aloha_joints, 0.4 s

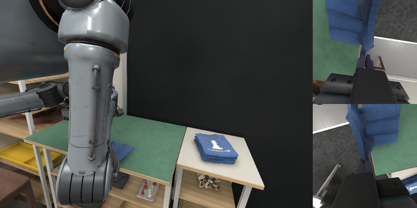R joints -17 4 -27 127 -21 -108 -40, 278 -79 208, 7 0 -100, 100 -5 7, 4. L joints -9 16 -43 124 11 -104 -59, 282 77 190, 7 0 -100, -100 5 -7, 6. Torso joints 591. Base. Camera -235 -445 571, 91 26 -33, 30 -95 7
[-0.152, 0.280, -0.745, 2.169, 0.200, -1.823, -1.033, 0.07, -0.299, 0.066, -0.473, 2.216, -0.365, -1.879, -0.703, 0.04, 0.591, 0.000, 0.000, 0.000]

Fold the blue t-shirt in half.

[-0.041, 0.089, -0.582, 1.914, 0.190, -1.833, -1.221, 0.07, -0.120, -0.062, -0.341, 1.965, -0.335, -1.884, -0.865, 0.00, 0.591, 0.000, 0.000, 0.000]
